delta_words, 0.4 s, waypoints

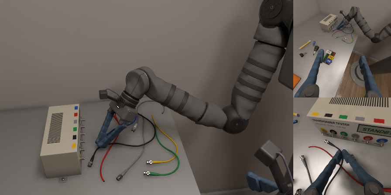R -159 705 749, -54 77 -34, -53 0 85, 1. L 136 461 352, -38 62 68, 89 5 45, 124. Camera 726, -1 57 82, 100 1 0

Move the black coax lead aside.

R right 20 down 1 away 26 cw 11 close 1 L right 0
